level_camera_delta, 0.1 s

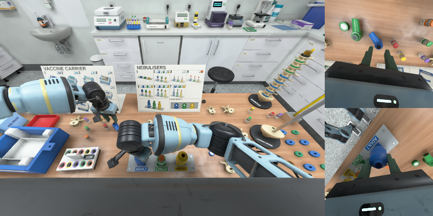R -99 510 143, -1 100 -1, -84 0 54, 44. L -283 513 337, 0 100 0, -99 0 11, 33. Base. Head 0 50. Camera 592, 0 77 64, 100 0 0

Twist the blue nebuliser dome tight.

R499500500500500500494 L500500500 B500500500
